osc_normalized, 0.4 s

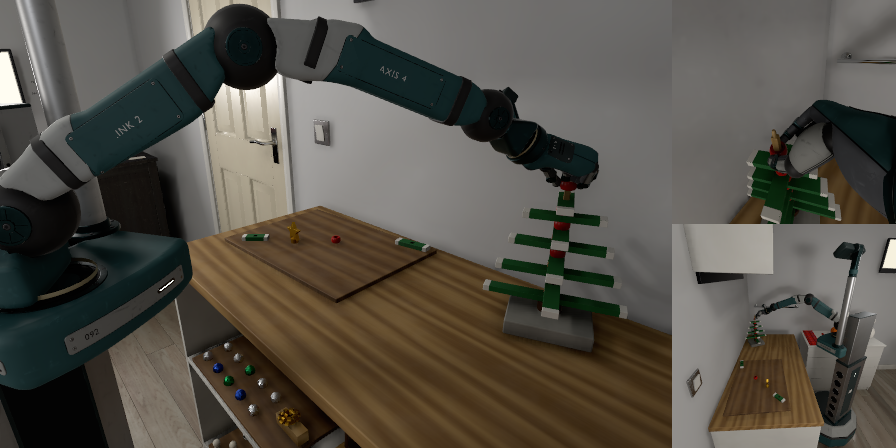R 728 484 1111, 14 73 -67, 98 -20 -1, 11, tips 15 29 124, 15 65 125, 7 45 63. Base. Camera 612 -340 1322, -34 87 -35, 93 35 -4

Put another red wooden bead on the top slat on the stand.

[-0.003, -0.005, -0.082, 0.000, 0.000, 0.000, 0.80, -0.010, -0.094, 0.023, -0.012, 0.093, 0.025, 0.000, 0.000, 0.000, 0.000, 0.000, 0.000]
